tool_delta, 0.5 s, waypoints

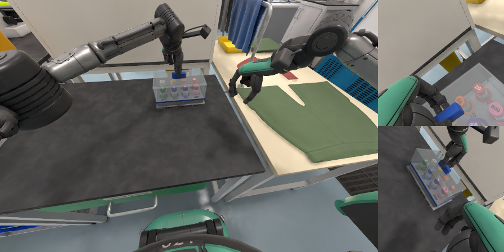R 178 265 339, 1 100 -1, -61 1 79, 33, tips 15 23 124, 24 71 125, 6 71 125, -10 40 66, -21 40 59. L -39 286 521, 3 100 2, 11 1 -99, 13, tips 16 -31 125, 24 -59 126, 7 -59 125, -10 -43 56, -22 -42 51. Base. Head -8 42. Camera 1249, 2 78 62, 100 -2 0

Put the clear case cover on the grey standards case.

R500499500500500501501t500500500i500500500m500500500r500500500l500500500 L500500508500500500488t501482494i498512495m499507497r501501500l501501501 B500500500
